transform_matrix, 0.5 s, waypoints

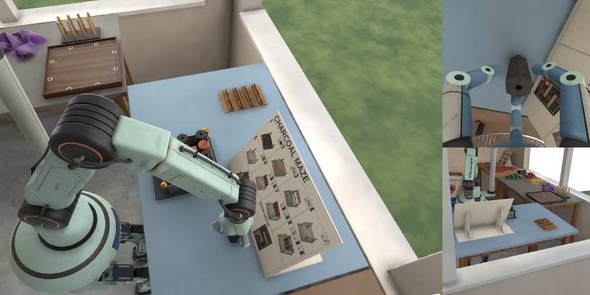R 432 -144 74, -1 0 -100, 98 -22 -1, 56, tips 0 -36 146, 31 18 146, -31 18 146. Base. Camera 321 -381 932, 14 53 -84, 97 -24 1
matrix: 0.221 0.975 -0.008 0.432 0.975 -0.221 0.003 -0.144 0.002 -0.008 -1.000 0.074; gripper: 0.056; thumb: 0.000 -0.036 0.146; index: 0.031 0.018 0.146; middle: -0.031 0.018 0.146
base: 0.000 0.000 0.000

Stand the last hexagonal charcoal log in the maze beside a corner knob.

matrix: 0.221 0.975 -0.006 0.433 0.975 -0.221 0.003 -0.144 0.001 -0.007 -1.000 0.073; gripper: 0.024; thumb: 0.000 -0.022 0.146; index: 0.019 0.011 0.146; middle: -0.019 0.011 0.146
